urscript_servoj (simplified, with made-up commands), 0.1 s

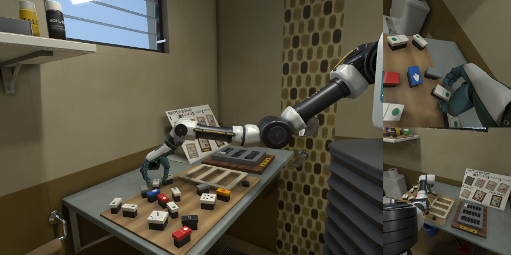R joints 49 5 51 9 -58 -9, 696 -267 52, 6 1 -100, 100 8 6, 43, tips 15 18 125, 24 75 126, 6 76 126, -10 40 66, -22 39 59. Torso joints 365. Base. Camera 516 531 393, 5 -98 -18, -100 -4 -4
servoj([0.8492, 0.0844, 0.8938, 0.1575, -1.0208, -0.1526])
rq_move(140)
set_thumb([0.015, 0.018, 0.125])
set_index([0.024, 0.075, 0.126])
set_middle([0.006, 0.076, 0.126])
set_ring([-0.010, 0.040, 0.066])
set_little([-0.022, 0.039, 0.059])
set_torso([0.365])
set_base([0.000, 0.000, 0.0000])

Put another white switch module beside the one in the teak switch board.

servoj([0.8461, 0.0827, 0.8699, 0.1582, -0.9932, -0.1561])
set_thumb([0.015, 0.017, 0.125])
set_index([0.024, 0.076, 0.126])
set_little([-0.021, 0.039, 0.060])
set_base([0.000, 0.000, -0.0002])
